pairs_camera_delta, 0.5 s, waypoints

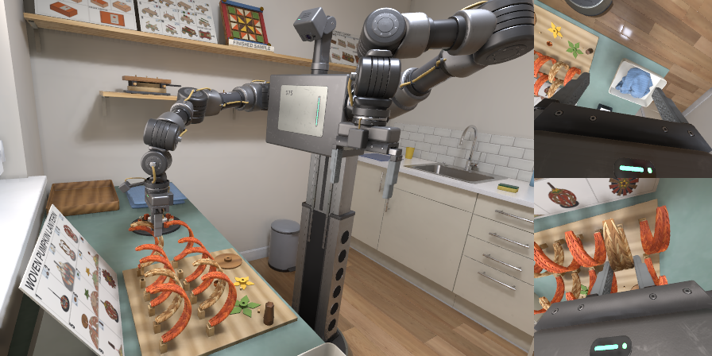R -332 154 909, -10 97 24, -51 -25 82, 36. L 190 13 622, -7 96 26, 68 23 -69, 110. Base. Camera 598, 7 -96 -25

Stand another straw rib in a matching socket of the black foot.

R: position x=+4 y=-130 z=-24 rotation rx=-0.5 ry=+4.7 rz=+1.3 grip=-36 | L: position x=+0 y=+0 z=+0 rotation rx=-0.1 ry=+0.0 rz=+0.0 | base forward=+0 left=+0 turn_left=+0.0
